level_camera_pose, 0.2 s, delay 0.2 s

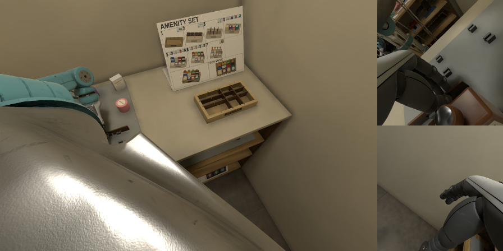R 312 738 -195, 0 100 0, 93 0 36, 96, tips 15 -12 123, 21 106 124, 4 106 125. L -344 579 324, 0 100 0, -39 0 92, 4, tips 15 -37 124, 24 -56 126, 7 -56 125. Base. Head 40 58. Camera 1470, 0 85 53, 100 0 0
R578685201500600500593500536096t500500500i500500500m500500500 L414645331500600500461500592004t500500500i500500500m500500500 B500500500 E500500

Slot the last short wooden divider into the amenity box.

L414645331500600500461500592000t501490497i499506498m499506498 E499500
